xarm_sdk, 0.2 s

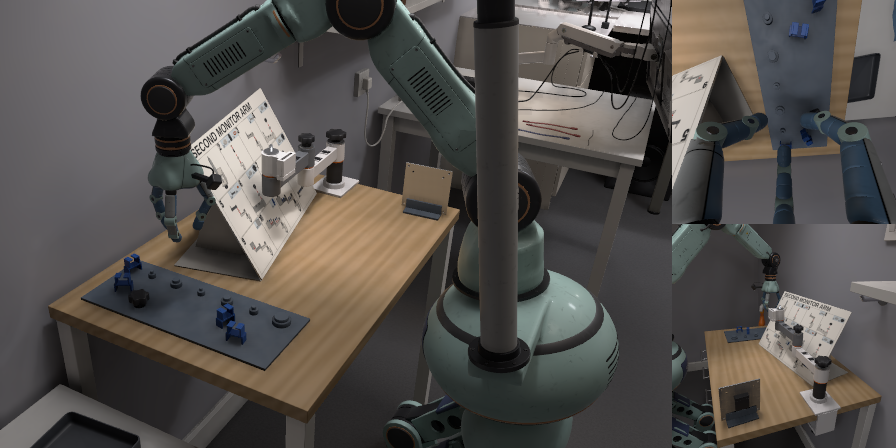R 486 185 937, -1 -1 -100, 59 81 -1, 44, tips 0 -30 146, 26 15 147, -26 15 147. Base. Camera -214 1012 1529, 37 -79 -48, -89 -45 5
arm.set_servo_cartesian([486.2, 184.8, 936.9, -179.2, 0.0, 144.0])
arm.set_gripper_position(260)
arm.move_thumb(0.0, -29.7, 146.5)
arm.move_index(25.7, 14.8, 146.7)
arm.move_middle(-25.7, 15.2, 146.6)
base.move(0.0, 0.0, 0.0)

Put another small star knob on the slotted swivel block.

arm.set_servo_cartesian([505.1, 210.5, 906.1, -179.8, -0.1, 153.0])
arm.set_gripper_position(262)
arm.move_thumb(0.0, -30.4, 147.2)
arm.move_index(25.8, 14.9, 146.6)
arm.move_middle(-25.8, 15.3, 146.5)
base.move(-0.2, -0.1, 0.0)
